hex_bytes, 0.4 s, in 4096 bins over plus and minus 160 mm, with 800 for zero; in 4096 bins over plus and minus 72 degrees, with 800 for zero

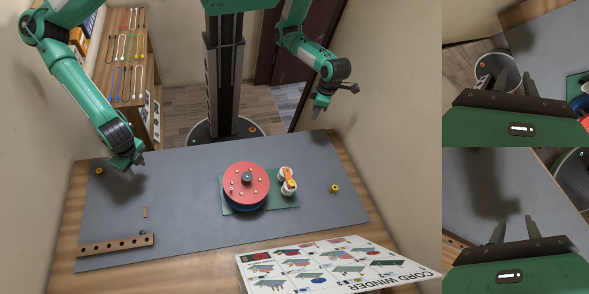R -299 761 416, 0 100 0, 48 0 88, 44. L 375 719 644, 0 100 0, -37 0 -93, 35. Base. Camera 851, 0 83 56, 100 0 0

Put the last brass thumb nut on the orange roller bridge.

C4764A9007FA7F999F9A3800800800800800800AE2800800800
